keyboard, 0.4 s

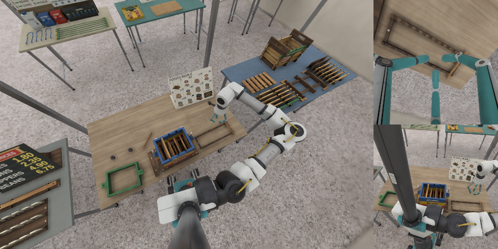R 226 839 443, 7 100 3, 90 -8 44, 29, tips 0 -21 200, 18 10 200, -18 10 199. Base. Camera 1053, 0 90 44, 100 0 0

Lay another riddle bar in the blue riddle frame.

> d71 f65 w14 l1
